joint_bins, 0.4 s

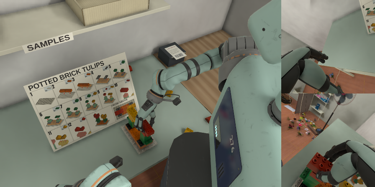R joints -16 57 -18 131 74 -58 11, 248 -222 895, -14 18 -97, 76 66 1, 26, tips 14 19 104, 21 58 105, 5 58 105. L joints 71 57 -74 136 78 -108 130, 386 122 1053, 0 0 -100, -100 0 0, 81, tips 13 10 103, 18 -89 104, 3 -90 105. Torso joints 350. Base. Camera 226 253 1630, 7 -66 -75, -99 -16 4

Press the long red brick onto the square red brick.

130 130 128 128 131 128 127 34 128 128 128 128 128 128 128 128 128 128 128 128 128 128 128 128 255 128 128 128 128 128 128 128 128 128 128 128 128 128
